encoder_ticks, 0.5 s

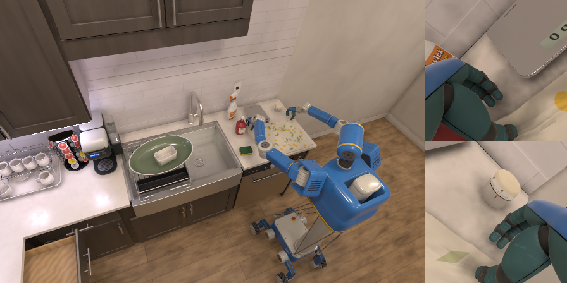R joints 66 41 -60 52 60 -51 30, 786 -254 936, 0 0 -100, 100 -2 0, 40, tips 15 19 124, 21 75 125, 4 74 126. L joints 70 29 -60 46 53 -53 34, 797 144 936, 0 0 -100, -100 2 0, 41, tips 15 -19 124, 21 -75 125, 4 -75 125. Torso joints 656. Base. Camera -391 1103 2475, 57 -30 -77, -39 -92 7
2796,2516,1365,2641,2725,1470,2385,40,15,19,124,21,75,125,4,74,126,2842,2376,1366,2573,2655,1447,2438,41,15,-19,124,21,-75,125,4,-75,125,656,0,0,2048

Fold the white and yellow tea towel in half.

2790,2506,1364,2625,2723,1483,2380,40,16,19,125,21,74,125,4,75,126,2838,2365,1365,2554,2652,1460,2432,41,15,-19,124,21,-75,125,4,-75,125,655,0,0,2048
